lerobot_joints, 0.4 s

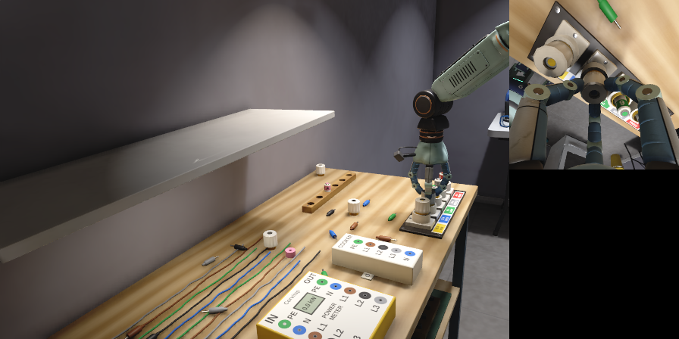R joints 21 1 118 5 52 55, 341 -132 83, 0 0 -100, 19 -98 0, 30, tips 0 -23 146, 21 11 145, -19 12 146. Torso joints 164. Base. Camera 96 958 514, 59 -75 -30, -80 -59 -9
{"j1.pos": 21.3, "j2.pos": 0.6, "j3.pos": 117.6, "j4.pos": 5.1, "j5.pos": 51.8, "j6.pos": 54.7, "grip.pos": 21, "thumb_x.pos": 0.0, "thumb_y.pos": -23.1, "thumb_z.pos": 145.5, "index_x.pos": 20.6, "index_y.pos": 11.2, "index_z.pos": 145.5, "middle_x.pos": -19.0, "middle_y.pos": 12.0, "middle_z.pos": 145.7, "t1.pos": 163.7, "forward.pos": 0.0, "left.pos": 0.0, "turn_left.pos": 0.0}

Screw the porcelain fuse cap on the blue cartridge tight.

{"j1.pos": 21.3, "j2.pos": 0.5, "j3.pos": 117.6, "j4.pos": 5.3, "j5.pos": 51.7, "j6.pos": 92.6, "grip.pos": 10, "thumb_x.pos": 0.0, "thumb_y.pos": -5.4, "thumb_z.pos": 137.3, "index_x.pos": -1.3, "index_y.pos": -0.8, "index_z.pos": 133.3, "middle_x.pos": 2.1, "middle_y.pos": -3.0, "middle_z.pos": 132.7, "t1.pos": 163.7, "forward.pos": 0.0, "left.pos": -0.1, "turn_left.pos": 0.0}
